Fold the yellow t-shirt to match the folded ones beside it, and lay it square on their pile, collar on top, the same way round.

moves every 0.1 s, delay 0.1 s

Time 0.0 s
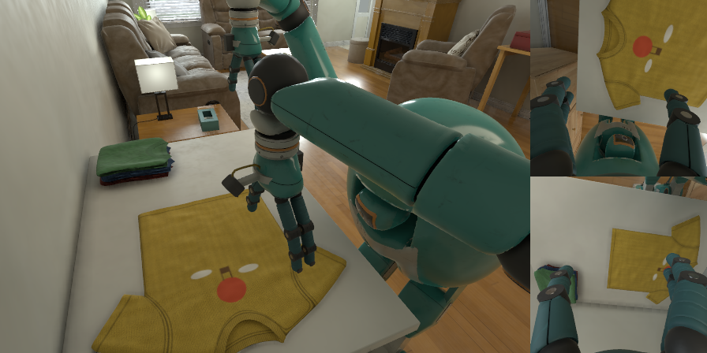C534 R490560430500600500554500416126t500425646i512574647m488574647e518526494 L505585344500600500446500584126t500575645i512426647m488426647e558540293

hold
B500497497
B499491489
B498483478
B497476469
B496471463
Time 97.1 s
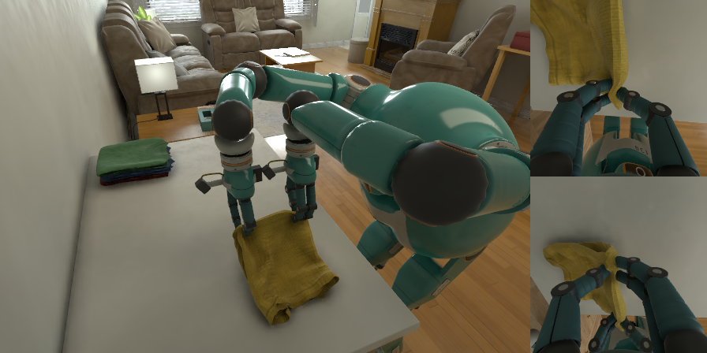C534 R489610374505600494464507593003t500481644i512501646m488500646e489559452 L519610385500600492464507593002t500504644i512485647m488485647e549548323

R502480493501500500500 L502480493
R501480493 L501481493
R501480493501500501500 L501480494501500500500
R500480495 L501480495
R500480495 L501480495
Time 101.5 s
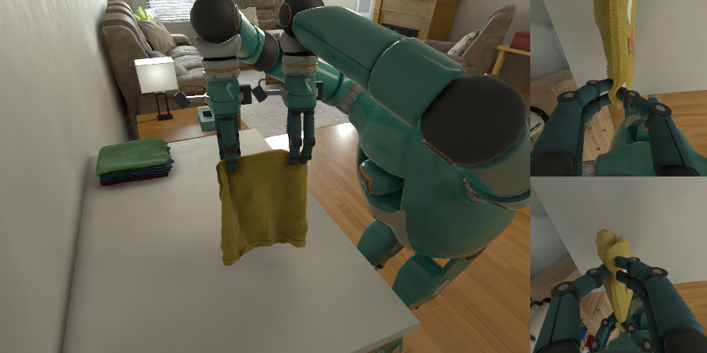C534 R485571376505599486486515598003t500481644i512501646m488500646e496541452 L515571380499599485486514598001t500504644i512485647m488485647e555532328

R495496510498510500500 L496496499498509500500
R495495510497510500500 L495496500497510500500
R495496511497510500500 L495497500497511500500
R495497511498511500500 L495497500497511500500
R495497511498511500500 L494497499498511500500
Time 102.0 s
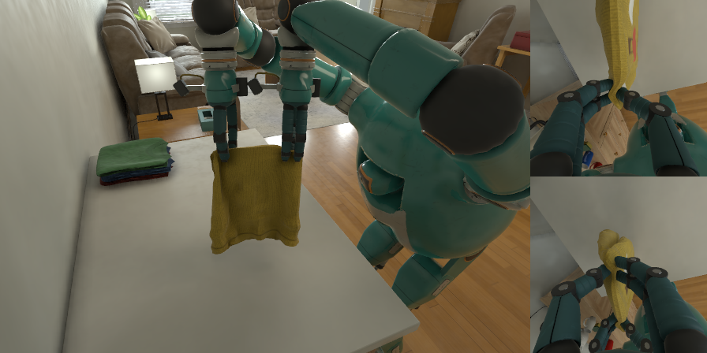C534 R482569381502598481504519598003t500481644i512501646m488500646e494540460 L513569380496598481504519598001t500504644i512486647m488486647e555530331

R496496511497511500500m500484492 L494496499498511500500
R496496512497511500500 L494497499497511501500
R495497513498512501500i500485492 L493497500497511501500
R495497512498512501500m500484491 L493497500498512501500e503494503
R496497511497511501500 L492497500498512501500e506490504
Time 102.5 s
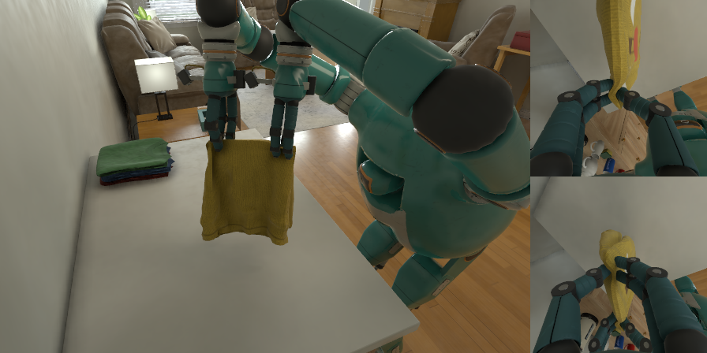C534 R479567388497597476524524594002t500481644i512501645m488500646e493539469 L510567379491597478524524594001t500504644i512486647m488486646e554530332

R497497512497511501500 L493497500497511501500e503493504
R496497512498512501500 L492497501497511501500e500498503
R496497511498511501500 L491497501498512501500
R496498511498511501500 L491498500498511501500
R497498512498511501500 L491498500498511501500
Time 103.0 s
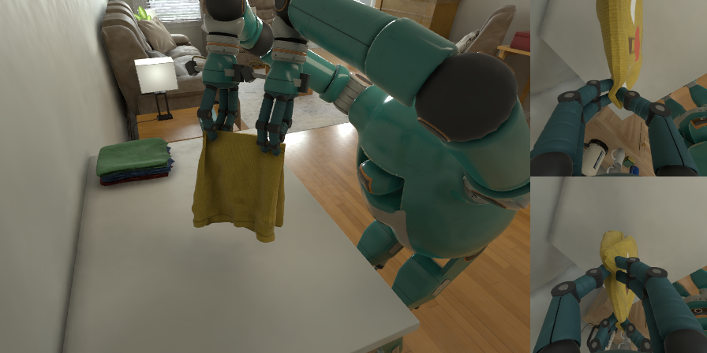C534 R477566394490596473543528586002t500481644i512501645m488500646e493538477 L505566380485596476544528585001t500504644i512486647m488486646e555528334

R497498511498511501500e504495513 L491498501498511502500
R497497510498511501500 L491498501498511502500
R498497510498510501500 L491498501498510501500
R498498510499510502500 L491498501498510501500
R497498510499509502500 L491498502498510502500
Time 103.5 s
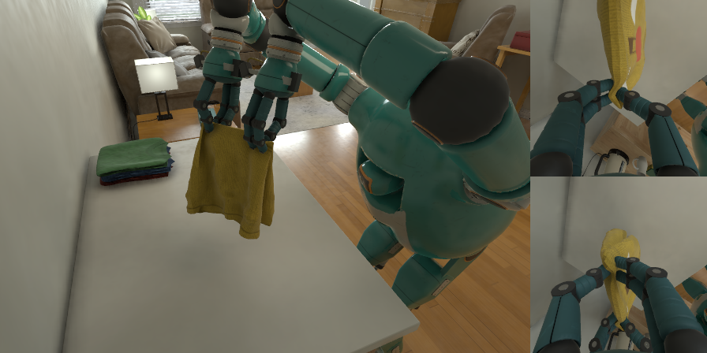C534 R475565399482595472559533574002t500481644i512500645m488500646e495536484 L500565380478595476559532574001t500504644i512486647m488486646e554529335

R498498509499509501500 L491498502499509502500
R498499508498509501500 L491498501499509501500
R498499508499509501500 L491499501499508501500
R498499507499508501500t500519492 L492499502499508501500
R499499506499507501500 L493499502499507501500
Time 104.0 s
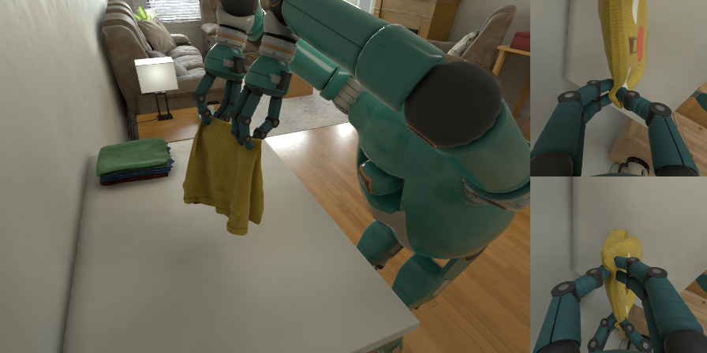C534 R474564404475593474570536562002t500481644i512500645m488500646e496535489 L495564381471593478570536562001t500504644i512486647m488486646e553530335

R499499506499507501500 L493499501499507501500
R498499506499506501500 L493500501499506502500
R498499505500505501500 L494500501499506502500
R499499504500505501500 L495499501500505501500
R500499504500504501500 L496499501500504500500
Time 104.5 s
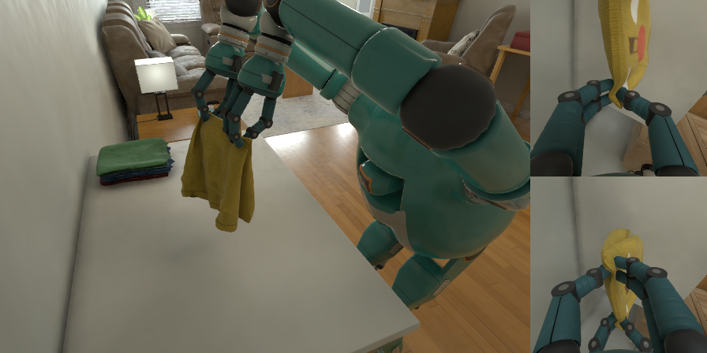C534 R473563407471592476576538553002t500481644i512500645m488500646e497535491 L491563382467592480576539552001t500504644i512486647m488486646e552531335

hold
L499500501
hold
hold
R500500500499501500500
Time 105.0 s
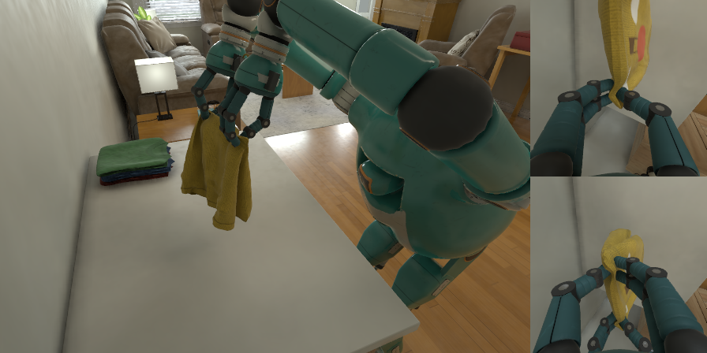C534 R473563409469592477578539550002t500481644i512500645m488500646e497534492 L489563382466592482578539550001t500504644i512486647m488486646e551531335

hold
R500500500500500500500
hold
hold
hold
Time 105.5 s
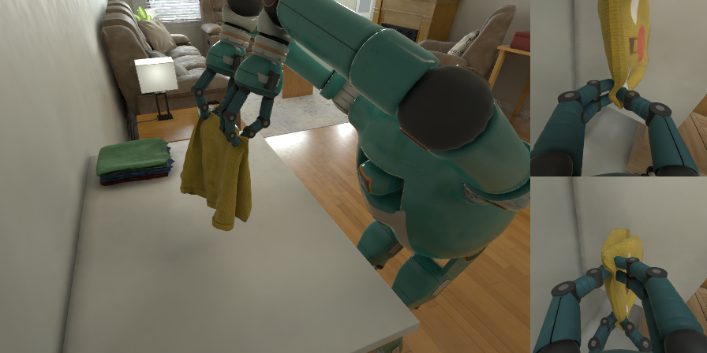C534 R473563408469592477578539550002t500481644i512500645m488500646e497534492 L489563382466592482578539550001t500504644i512486647m488486646e551531335

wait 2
B501498499
B502495498
B503490496
L499500501 B505486494
B506481492
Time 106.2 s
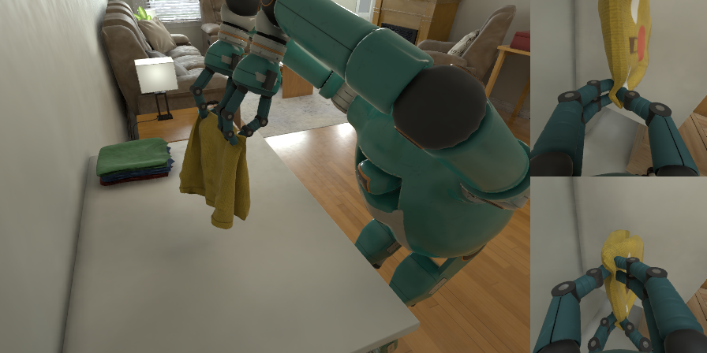C534 R471563411469592477578539549002t500481644i512500645m488500646e496534494 L488563384466592482578539549001t500504644i512486647m488486646e549531337

B507477490
B508474489
B509471488
B510469487
B511467486
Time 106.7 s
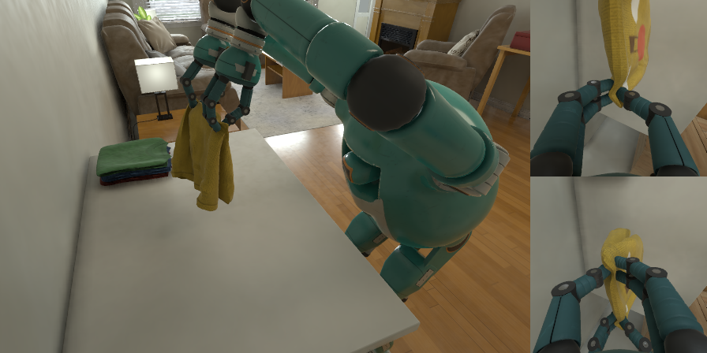C534 R462563426468592478580539546002t500481644i512500645m488500646e490534508 L478563399465592483580539546001t500504644i512486647m488486646e537531350

B511464485
B512463484
B512462484
B512462484
B512462484
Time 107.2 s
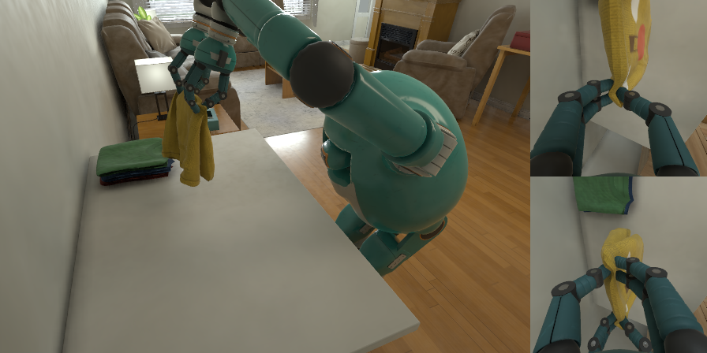C534 R449563451467592480582539541002t500481644i512500645m488500646e482534531 L463563423464592485582539541001t500504644i512486647m488486646e520531370

B511463484
B511464485
Rt500519492 B510467486
B510469486
B509471487
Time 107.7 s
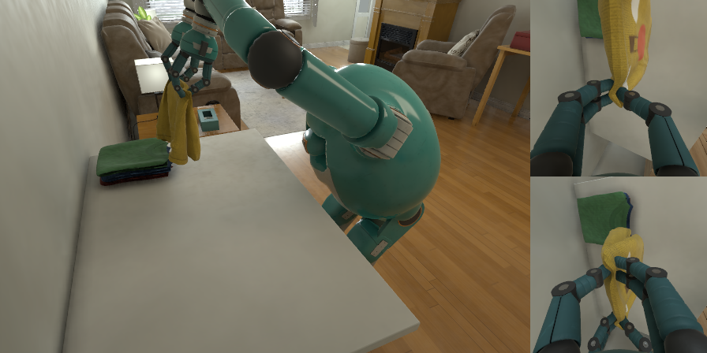C534 R437563476466592482585539537002t500481644i512500645m488500646e475534554 L450563447463592487585539537001t500504644i512486647m488486646e503531391

R500500500 B508475489
B507479491
B506482493
B505486494
B503491496
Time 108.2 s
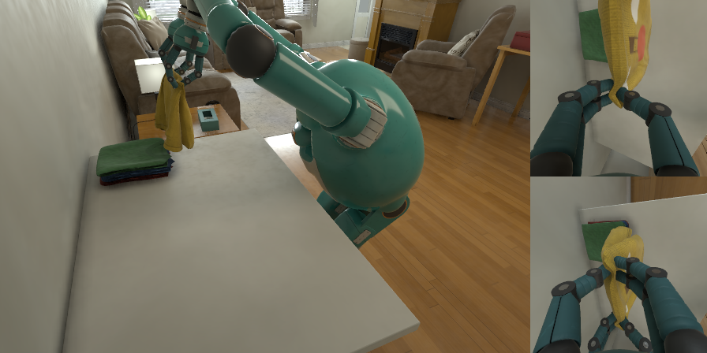C534 R430563493465592483586539533002t500481644i512500645m488500646e471534570 L442563464463592489586539533001t500504644i512486647m488486646e493531406

B501495498
hold
hold
hold
hold
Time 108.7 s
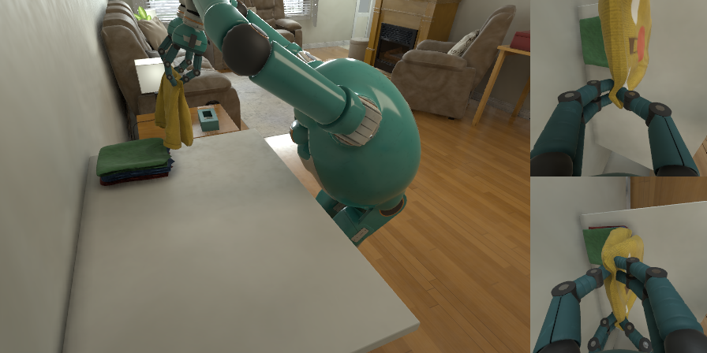C534 R429563496465592483586539533002t500481644i512500645m488500646e470534573 L440563467463592489586539533001t500504644i512487647m488486646e491531409

hold
hold
hold
hold
hold
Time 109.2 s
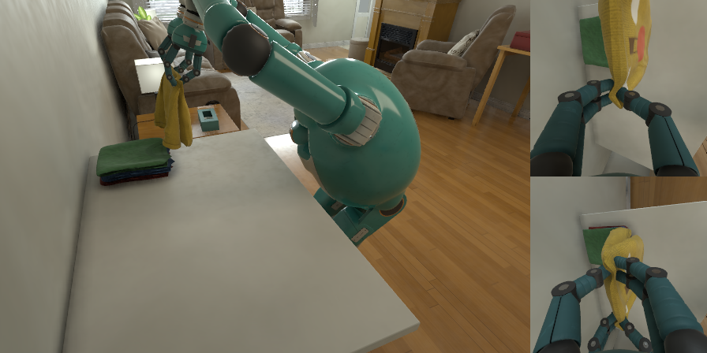C534 R429563496465592484586539533002t500481644i512500645m488500646e470534573 L440563467463592489586539533001t500504644i512487647m488486646e491531409

hold
hold
hold
hold
hold
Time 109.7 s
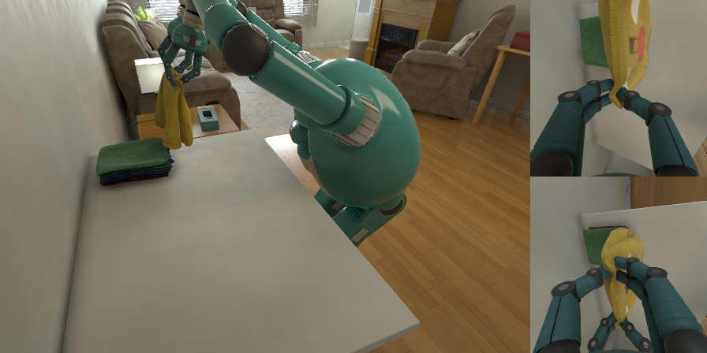C534 R429563496465592484586539533002t500481644i512500645m488500646e470534573 L440563467463592489586539533001t500504644i512487647m488486646e491531409

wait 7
R500503501 L500503501
R501506501 L501507501
R500509502 L501509501
R500509502 L501509501
R500509502 L500509501
R500509501 L500509501
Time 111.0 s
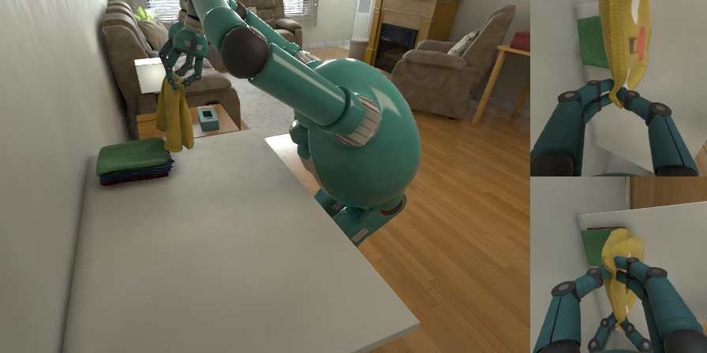C534 R429567497465592484586539532002t500481644i512500645m488500646e470536575 L440567468463592489586539533001t500504644i512487647m488486646e490533408

R499508501 L500508501
R499507500 L499507501
R497507499 L497507499
R494506498 L495506498
R491505497500500501500 L491505496500500501500
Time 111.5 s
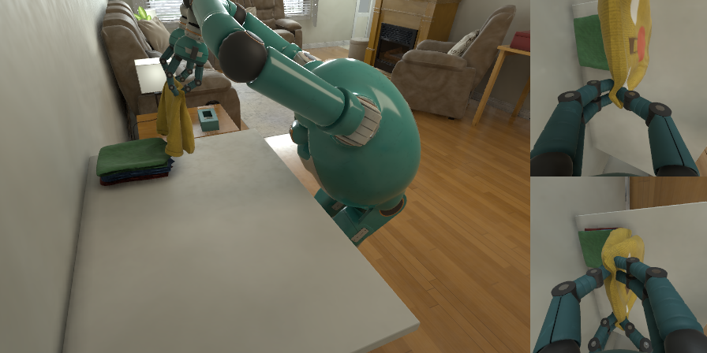C534 R429571497465592484586539532002t500481644i512500645m488500646e469538575 L440571468463592489586539533001t500504644i512487647m488486646e489534408

R489505496 L488505495
R487505495 L486505494
R485505494499500501500 L485505494499500501500
R485505494 L485505494
R486505494 L486506495
